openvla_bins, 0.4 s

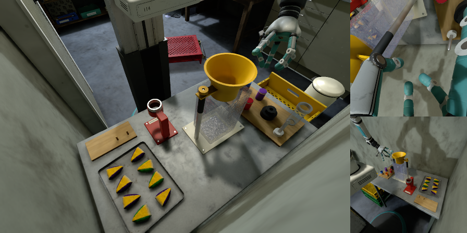R 337 -181 586, -23 95 22, 77 31 -56, 40, tips 0 -28 147, 112 -37 129, 17 23 146, -16 22 146, -109 -36 132. Camera 673, -3 -58 -81

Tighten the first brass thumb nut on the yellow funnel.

82 119 101 203 96 109 64 128 128 128 128 128 128 128 128 128 128 128 128 128 128 128
